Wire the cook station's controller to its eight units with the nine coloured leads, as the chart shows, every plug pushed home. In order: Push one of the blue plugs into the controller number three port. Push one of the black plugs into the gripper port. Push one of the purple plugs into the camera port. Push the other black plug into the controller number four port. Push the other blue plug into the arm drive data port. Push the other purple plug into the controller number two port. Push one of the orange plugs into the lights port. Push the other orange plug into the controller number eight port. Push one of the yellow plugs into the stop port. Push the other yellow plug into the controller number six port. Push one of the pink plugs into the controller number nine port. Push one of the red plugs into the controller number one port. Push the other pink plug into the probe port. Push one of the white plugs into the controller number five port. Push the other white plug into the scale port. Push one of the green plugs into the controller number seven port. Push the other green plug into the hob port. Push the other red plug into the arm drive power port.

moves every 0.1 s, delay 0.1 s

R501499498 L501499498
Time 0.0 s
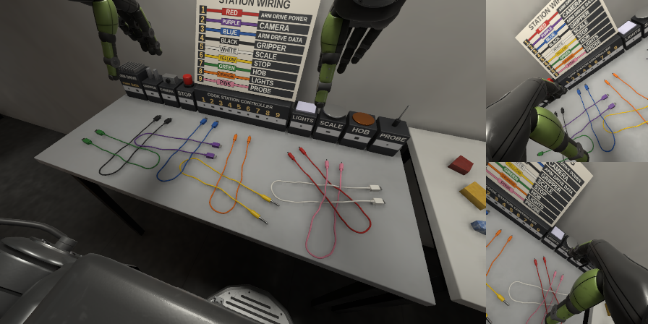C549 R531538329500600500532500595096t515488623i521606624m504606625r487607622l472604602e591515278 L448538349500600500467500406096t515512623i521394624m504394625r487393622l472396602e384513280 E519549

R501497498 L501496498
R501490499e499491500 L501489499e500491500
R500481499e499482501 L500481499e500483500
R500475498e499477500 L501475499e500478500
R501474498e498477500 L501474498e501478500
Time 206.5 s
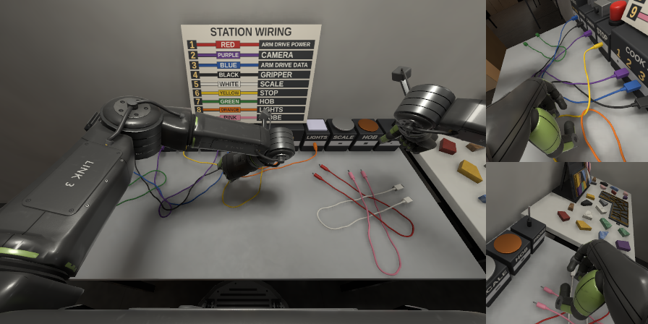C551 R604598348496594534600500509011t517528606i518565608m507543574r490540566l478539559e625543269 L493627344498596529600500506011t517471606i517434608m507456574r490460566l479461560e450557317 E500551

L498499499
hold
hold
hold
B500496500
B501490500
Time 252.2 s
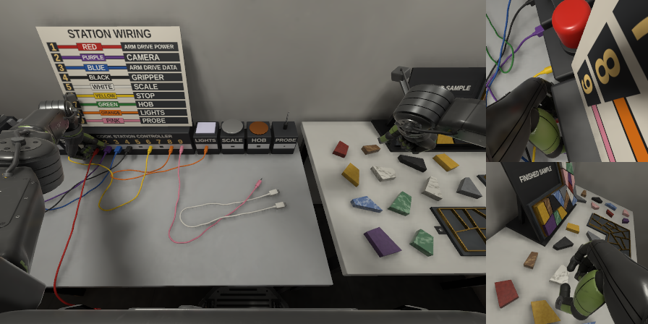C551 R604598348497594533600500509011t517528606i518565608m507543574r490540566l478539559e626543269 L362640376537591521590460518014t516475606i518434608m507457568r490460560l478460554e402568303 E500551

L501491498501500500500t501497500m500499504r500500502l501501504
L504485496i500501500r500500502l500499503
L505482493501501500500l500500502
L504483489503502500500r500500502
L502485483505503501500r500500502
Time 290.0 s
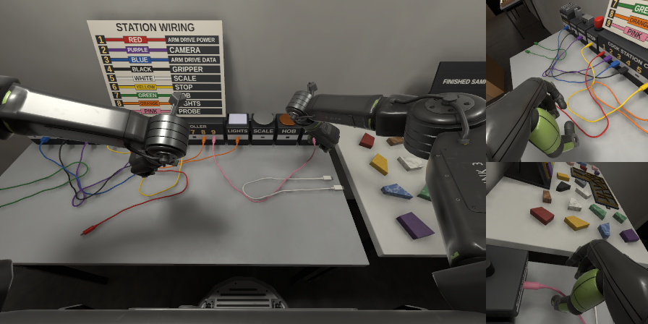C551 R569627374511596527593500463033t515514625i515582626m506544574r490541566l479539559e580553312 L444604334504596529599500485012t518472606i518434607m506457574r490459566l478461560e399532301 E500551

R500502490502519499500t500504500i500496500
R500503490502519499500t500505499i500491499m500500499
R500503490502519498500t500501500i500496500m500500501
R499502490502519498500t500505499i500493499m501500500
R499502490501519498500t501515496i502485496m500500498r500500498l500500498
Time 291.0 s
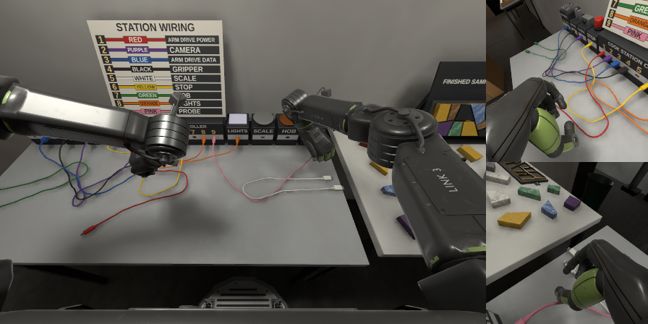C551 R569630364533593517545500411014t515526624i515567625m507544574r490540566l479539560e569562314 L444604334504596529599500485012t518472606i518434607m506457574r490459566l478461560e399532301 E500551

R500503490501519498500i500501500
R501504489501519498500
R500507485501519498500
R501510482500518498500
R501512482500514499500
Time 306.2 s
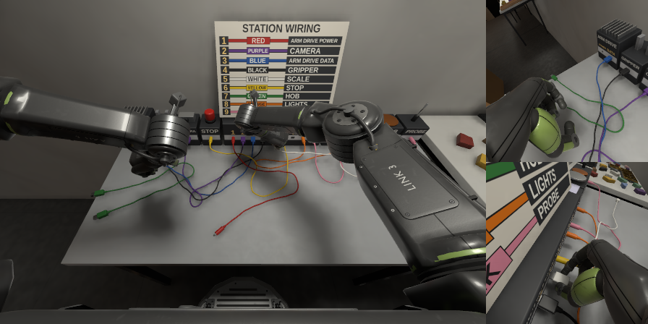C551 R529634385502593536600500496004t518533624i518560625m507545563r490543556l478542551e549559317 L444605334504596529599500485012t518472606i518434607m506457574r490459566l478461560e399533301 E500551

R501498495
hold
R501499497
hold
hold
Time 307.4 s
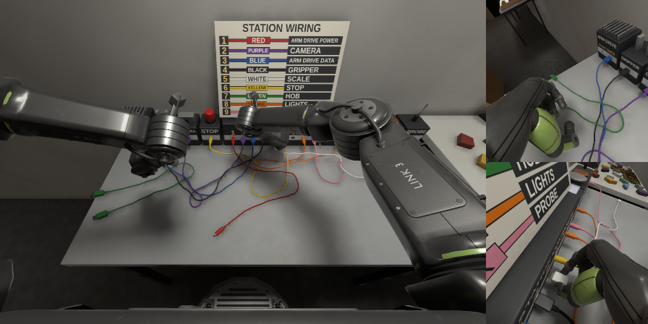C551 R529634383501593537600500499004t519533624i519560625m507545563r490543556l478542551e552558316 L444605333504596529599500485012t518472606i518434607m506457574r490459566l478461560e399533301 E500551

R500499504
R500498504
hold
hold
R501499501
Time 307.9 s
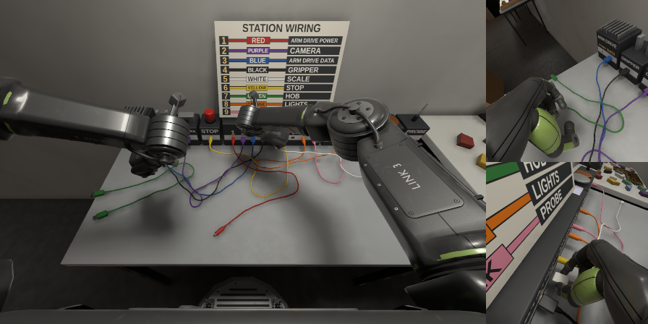C551 R529634385500593537600499500004t518533624i519560625m507545563r490543556l478542551e551558317 L444605334504596529599500485012t518472606i518434607m506457574r490459566l478461560e399533301 E500551

hold
hold
R500499505502504500500t504523491i502476489
R499500509503508500500t504527489i503472486
R498499512502509500500t506528488
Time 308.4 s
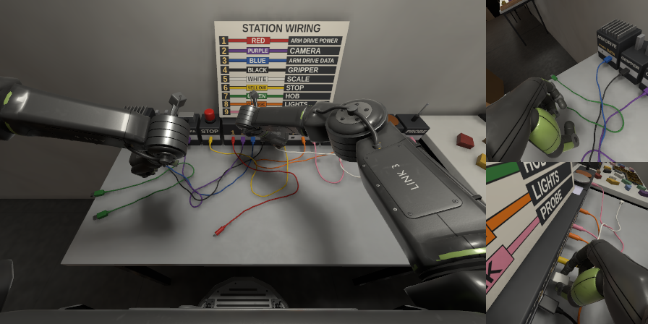C551 R529634386501593538600499498004t517533624i517560625m507545563r490543556l478542551e549559317 L444605334504596529599500485012t518472606i518434607m506457574r490459566l478461560e399533301 E500551

R500499512501508500500e474518493
hold
R501500505t505527488
R503500500501495500500e516499502
R503499495501491500500
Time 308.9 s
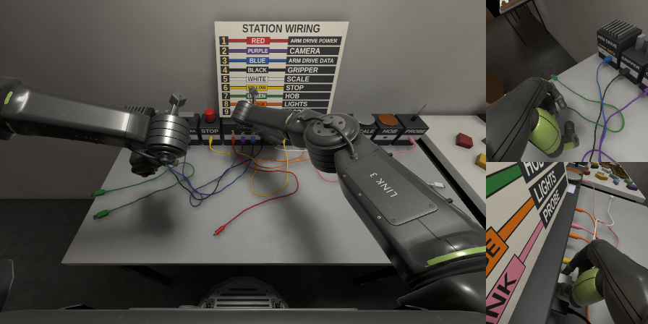C551 R528634389505592538599499488003t512535623i515561625m507545563r490543556l478542551e541565316 L444605334504596529599500485012t518472606i518434607m506457574r490459566l478461560e399533302 E500551

R503499495501493501500
hold
R502498497500499500500
hold
R501499498 Li500500501
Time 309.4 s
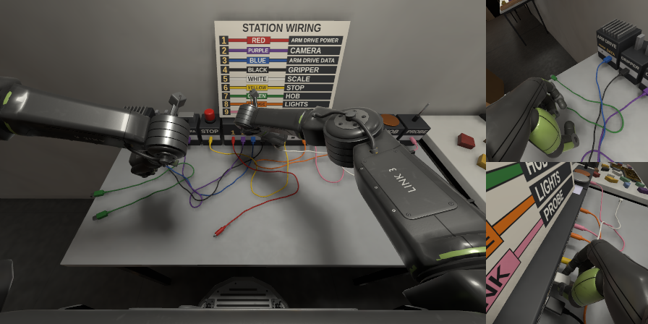C551 R529634387501592539600500497003t515534623i516560625m507545563r490543556l478542551e550562316 L444605333504596529599500485012t518472606i518434607m506457574r490459566l478461560e399533300 E500551

Lt500502504i499496506
Lt500513513i497484515
Lt500525517i497470516
Lt499533512i499468508
Lt500526504
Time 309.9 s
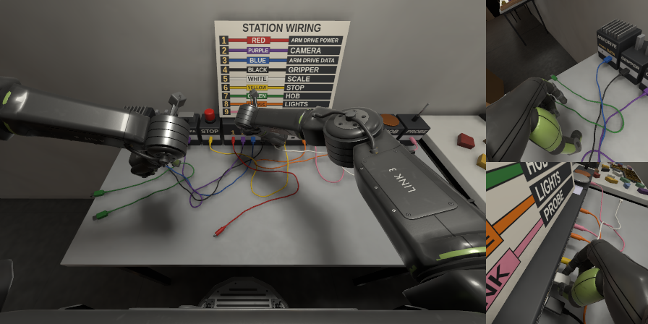C551 R529634387502592539600500497003t515534623i516560625m507545563r490543556l478542551e550562316 L444605333504596529599500485043t518491623i514408625m506457574r490459566l478461560e399533300 E500551

Lt498514499i501491498
Lt498506498
Li500499500
Rt502528488
hold
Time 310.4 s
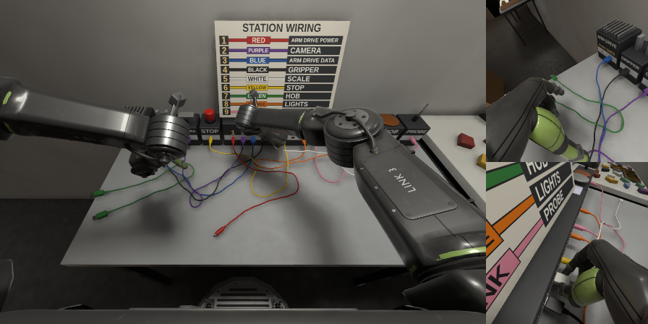C551 R529634387502592539600500497003t515534623i516560625m507545563r490543556l478542551e550562316 L444605333504596529599500485072t515512623i515394623m506457574r490459566l478461560e399533300 E500551

hold
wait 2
Rt501515495i503485495 L495502497501492500500t500482502i500511502
R502497496t501500500i500499500 L489506495501484500500e503498502
R504486493t500498500i500502500 L484510493501478500500t500485501i500513501e506498503
R508474488t499496500i499504500 L482511493501473500500t500489500i500511500e503504503
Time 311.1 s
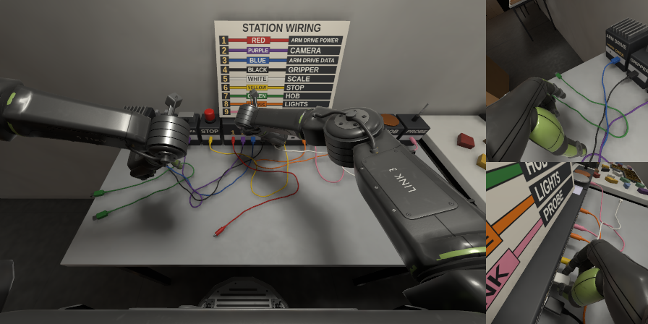C551 R529634387501592539600500497005t515533624i516561625m507545563r490543556l478542551e550562316 L442606333501595530600500497054t515499625i515404626m506457574r490459566l478461560e400533301 E500551

R523470483500499500500t499494500i499507500m500500502r500499502l500499501e539479501 L480512492501471500500t500488500i500510500e499511502
R537475478t500494500i499505500m500500504r500500504l501497503 L479513492502471501500t500487500i500510500e497513501
R545478477499498501500i500503500m500500505r500499504l500499504 L479512493502471501500t500489500i500510500
R547480476t501498500m500497505r500497504l500499503 L479512493501471501500t500491500i500511500
R548482476499498500500m500498505r500497504l501499506 L479513494501471501500t500497500i500508500
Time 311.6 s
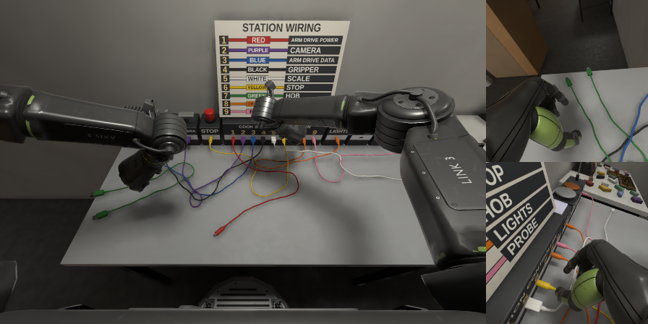C551 R542621378500592539600500499015t515526624i515568625m507545567r490543559l478540553e572551315 L430613329484594530588500548028t515481625i515421626m506457574r490459566l478461560e398537301 E500551

R547482477498498500500m499501504r500498504 L479513494501471502500t500497499i500506499r500500499
R547481477498498500500m499501504r500500502 L479512494501471502500t500498500i500505500r500501500
R546482476499498500500m500500502r500500502 L478512494501471501500t500496499i500506499
R546482476499498500500m500500502 L478512494501471501500t500499500i500502500
R546482476r500500502 L478512494500471501500t500495499i500505499
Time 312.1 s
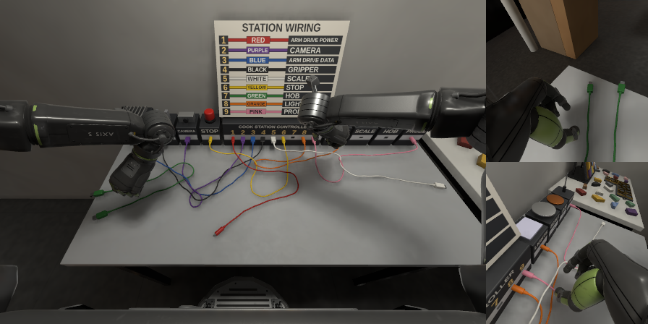C551 R567611365499593537600500503015t515525624i515568625m506543573r490540564l479539559e599542302 L417620326468593518550500587016t515475624i515431625m506457574r490460566l478461560e394544299 E500551

R546481477499498500500r500501501 L478512494500472502500t500501500i500499500
R547482477 L477513495500472502500e493509494
R546482477499498499500 L477513495500471502500e494509494
R544482478499498499500 L476513495500471502500e493509494
R536486481499499500500 L474516493500472501500
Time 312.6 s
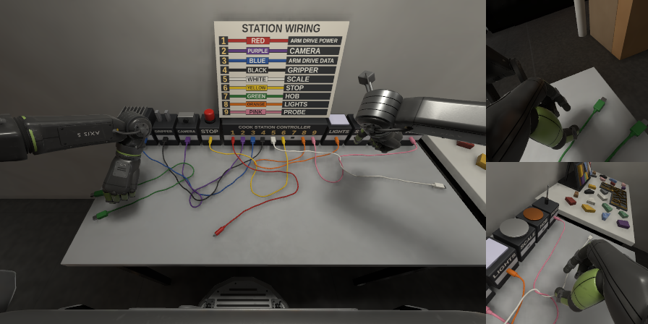C551 R593602353497593536600500507016t515525624i515568625m506544574r490540566l479539559e619540280 L404628323460591498497501600015t515474624i516432625m506457574r490460566l478461560e389550295 E500551

R526489486499499500500 L471518493500473501500
R513494492 L473519494500479501500
L478516495500487501500
L488509497500494500500
hold
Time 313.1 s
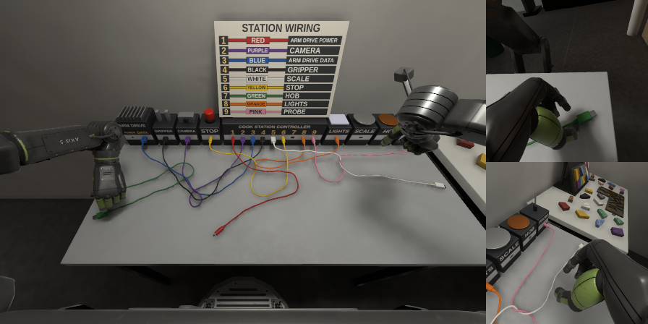C551 R604597347497594534600500509016t515525624i515568625m506544574r490540566l479539559e626541268 L391637320462590481456501590016t515475624i516432625m506457574r490460566l478461560e386556292 E500551

L500499499501500500500
hold
L500499498
L499502496
L497504493
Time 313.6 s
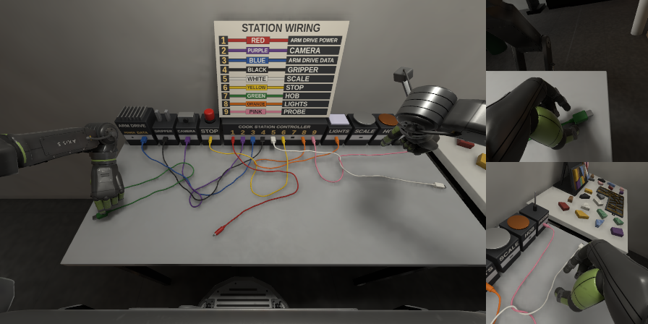C551 R604597347497594534600500509016t515525624i515568625m506544574r490540566l479539559e626541268 L390638319462591481455500589016t515475624i516432625m506457574r490460566l478461560e385557291 E500551

L496507491
L496509491500499500500
L497511493
L499511496
L500508498
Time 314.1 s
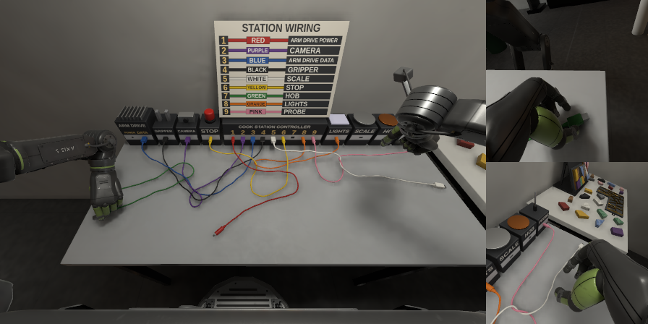C551 R604597347497594534600500509016t515525624i515568625m506544574r490540566l479539559e626541268 L388643316463591480454500589016t515475624i516432625m506457574r490460566l478461560e384558290 E500551

L500505500
hold
hold
Lt500498500i500502500
Lt500494499i500506499m500500498r500499498l501499498
Lt500489498i501511498m500500497r500500497
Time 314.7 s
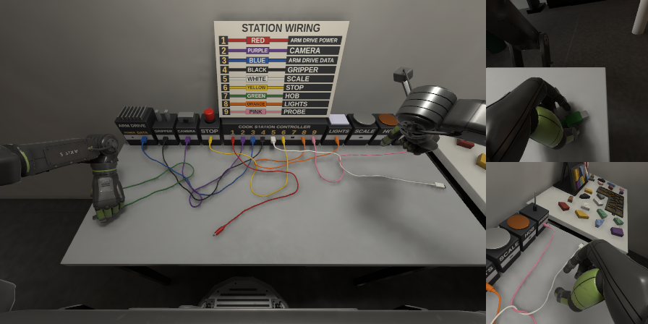C551 R604597347497594534600500509016t515525624i515568625m506544574r490540566l479539559e626541268 L388645316463591480454500589015t516475624i516432625m506457574r490460566l478461560e384560290 E500551

L500499499t501483495i502517495m500500497r500500497l501500497
L500496499t501483495i502516495m500500497r500500497l500500498
Lt501490497i501509497m500500497r500500497l500500498
Lt500496499i500504499m500500497r500500497l500500498
Lm500500497r500500497l501499498
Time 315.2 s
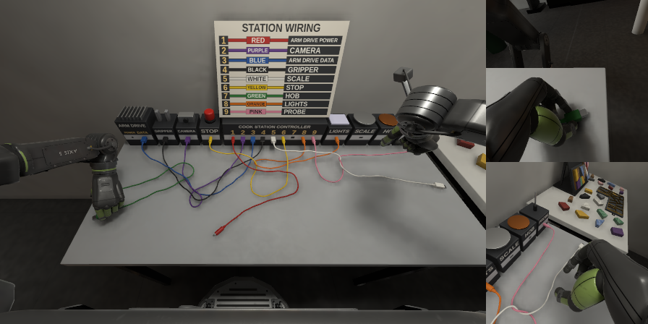C551 R604597347497594534600500509016t515525624i515568625m506544574r490540566l479539559e626541268 L388645315463591480454500589004t516467623i516439624m506457569r490460562l479460556e384559290 E500551

Lm500500497l500499498
L500497499t501494499i501506499m500500497r500499497l500499498
L500492499
L500482499m500499498l500499498
L502471499500502500500t500493499i501507498m500499498r500499499
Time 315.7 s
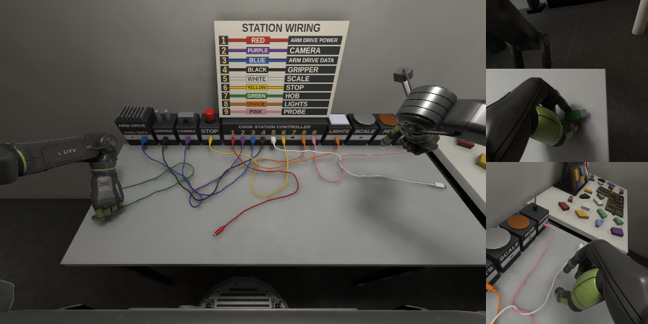C551 R604597347497594534600500509016t515525624i515568625m506544574r490540566l479539559e626541268 L388643315463591480454500589005t516468623i516438625m506457565r490459558l479459553e384559289 E500551

L510463501500508500500
L521461505500515500500
L530470509500521500500t501490497i501510497m500499500r499499499e511483512
L536480511500526500500t501488496i501512496
L538487511500528501500t501490497i501510497r500499499
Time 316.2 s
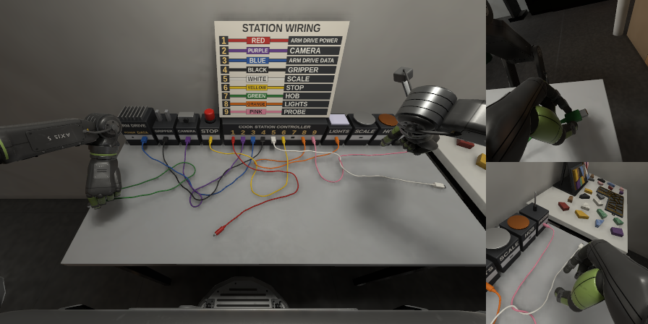C551 R604598347497594534600500509016t515525624i515568625m506544574r490540566l479539559e626541268 L396627318460591489473500596005t515467624i516439625m507455563r490458556l478458551e384550290 E500551

R500499499 L540489510500528501500t500493498i501508498m500500499
L542487510500528500500t501491497i502510497
L542485510500528500500t501489497i502512496
L543485510500528500500t501487496i502514495e532483522
L545485510500528500500t502484495i503516494m500500501e537478522
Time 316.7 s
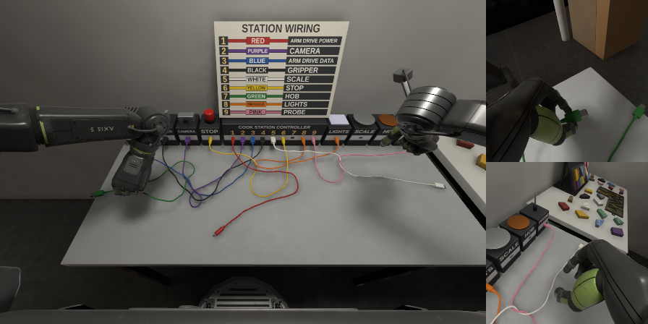C551 R604598347497594534600500509016t515525624i515568625m506544574r490540566l479539559e626541268 L418620325459590511526500597005t515467624i516439625m507455562r490457556l478458551e395546301 E500551

L545484510500528500500t502482494i503518494e537481519
L545483510500529500500t502484495i503515495e539479516
L544484510500529499500t502487495i502514495e541477513
L542484509500527499500t501489497i501512496
L533487507500522500500t501494498i500508497
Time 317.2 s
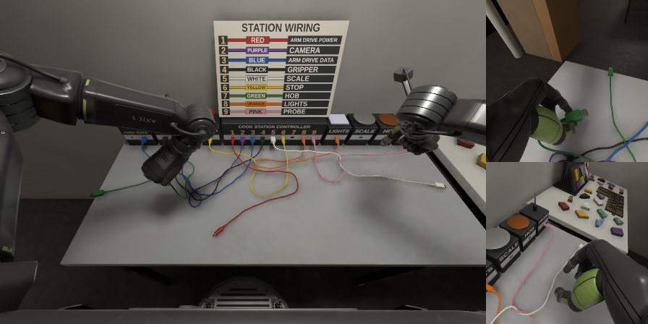C551 R604597347497594534600500509016t515525624i515568625m506544574r490540566l479539559e626541268 L443611332470591530572500570005t515466624i517439625m507455563r490457556l478458551e416534310 E500551

L523491506500516500500t501493498
L512495503500508499500i501507498
hold
L499499499501500500500
hold
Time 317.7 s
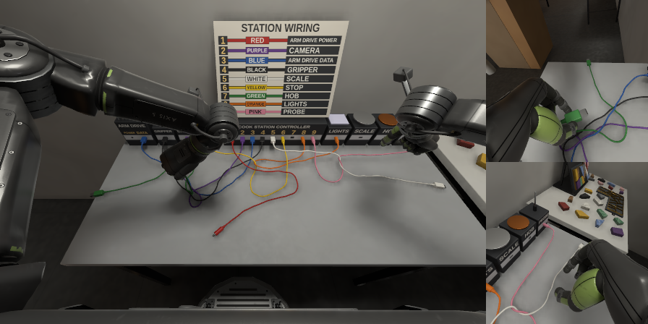C551 R604598347497594534600500509016t515525624i515568625m506544574r490540566l479539559e626541268 L454608335479591536587500550006t515467624i515439625m507455563r490457556l478458551e424530312 E500551

hold
hold
hold
hold
B500495500
B500487500
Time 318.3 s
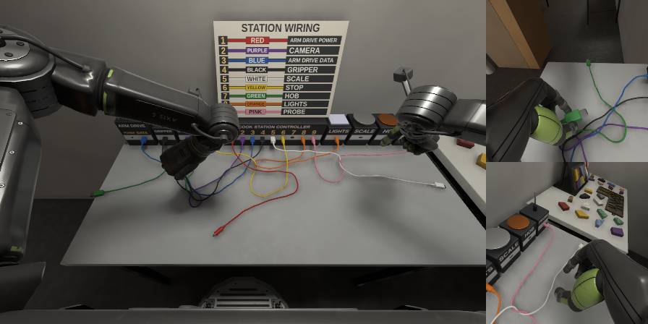C551 R604598347497594534600500509016t515525624i515568625m506544574r490540566l479539559e626541268 L454607335479591537587500550006t515467624i515439625m507455563r490457556l478458551e424530312 E500551

B500478500
B500470500
B500461500
B499454500
B499449500
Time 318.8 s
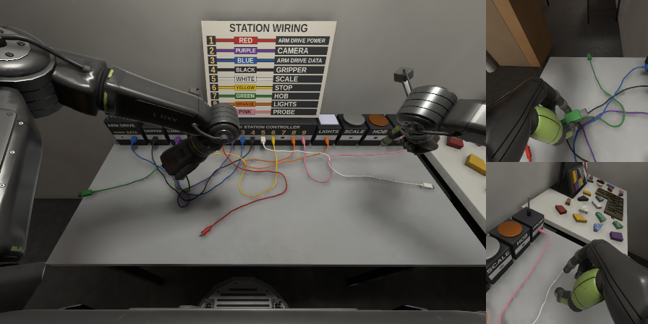C551 R605597347497594534600500509016t515525624i515568625m506544574r490540566l479539559e627541268 L455608335479591537587500550006t515467624i515439625m507455563r490457556l478458551e426530312 E500551

B500446500
B500443500
B500442500
B500441500
B500444500
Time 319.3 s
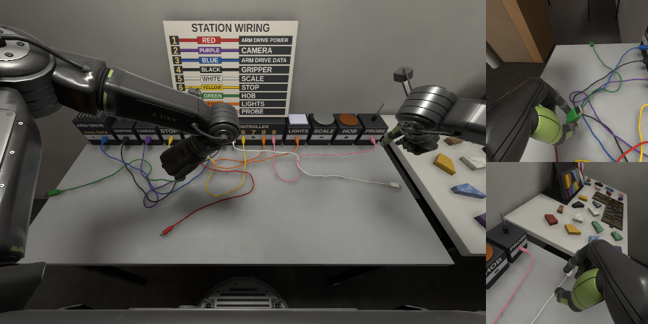C551 R604597347497594534600500509016t515525624i515568625m506544574r490540566l479539559e626541268 L455608335479591537587500550006t515467624i515439625m507455563r490457556l478458551e425530312 E500551

B499447500
B499452500
B500458500
B500466500
B500474500
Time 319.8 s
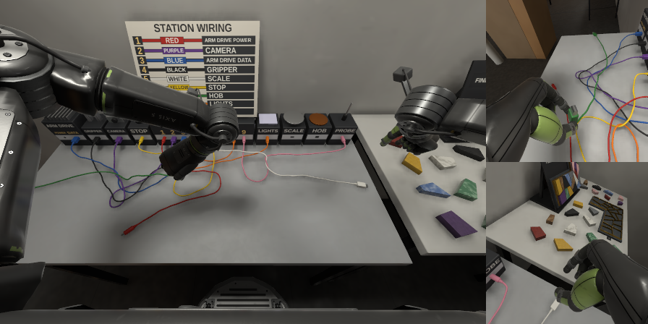C551 R603598347497594534600500509016t515525624i515568625m506544574r490540566l479539559e625541268 L454607335479590537587500550006t516467624i515439625m507455563r490457556l478458551e423530312 E500551

B500482500
B500491500
hold
hold
hold
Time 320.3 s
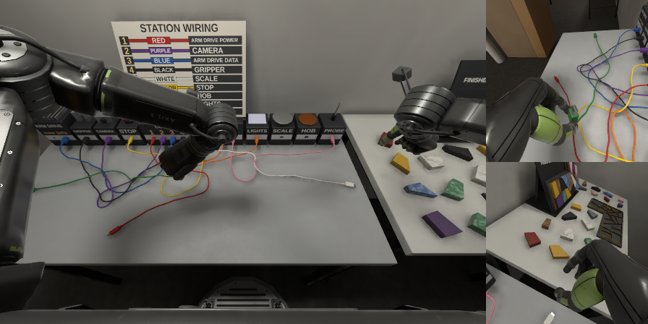C551 R603598347497594534600500509016t515525624i515568625m506544574r490540566l479539559e624541268 L453607335479591537587500550006t516467624i515439625m507455563r490457556l478458551e423530312 E500551

hold
hold
hold
hold
hold
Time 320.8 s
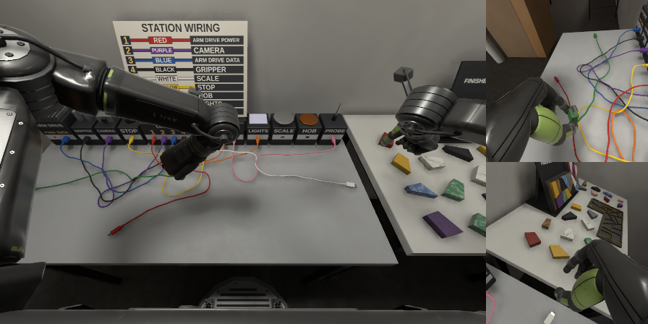C551 R604598347497594534600500509016t515525624i515568625m506544574r490540566l479539559e626541268 L454607335479591537587500550006t516467624i515439625m507455563r490457556l478458551e424530312 E500551

R498498499
L499499499
hold
hold
L498500498500503500500
